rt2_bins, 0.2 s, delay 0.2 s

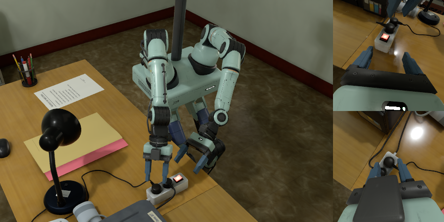R 455 -498 91, 33 -33 -88, -71 -70 0, 50. L 428 -345 50, 22 -85 -47, -97 -25 0, 83. Camera 1311 -986 1105, -68 43 -59, 55 83 -3

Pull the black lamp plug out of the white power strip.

0 129 127 119 128 128 128 119 128 128 128 128 128 128 30
